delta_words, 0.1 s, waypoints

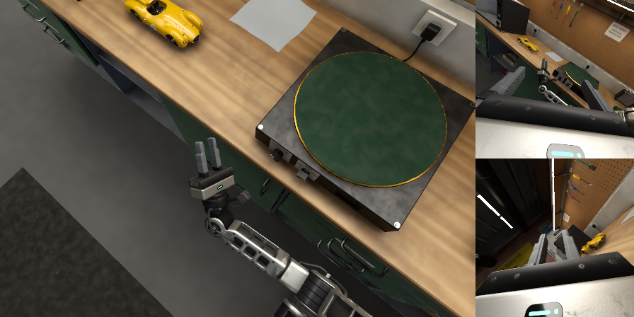R -95 624 238, -13 -55 83, 63 60 49, 30. L -144 441 -181, 16 14 98, 97 -21 -13, 110. Camera 1653, -3 95 31, 100 3 0

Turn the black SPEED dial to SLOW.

R right 34 down 21 near 20 tipnear 3 cw 6 tipleft 7 close 4 L right 0
